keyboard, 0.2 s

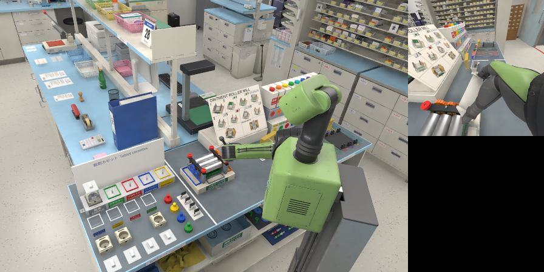R 208 1006 1238, -23 78 58, 92 -2 39, 96, tips 15 -11 123, 21 101 125, 4 101 125, -12 93 122. Base. Camera 1209, 3 58 81, 100 -5 0

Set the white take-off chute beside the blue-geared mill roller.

> r1 x14 B -20 -1 5.3
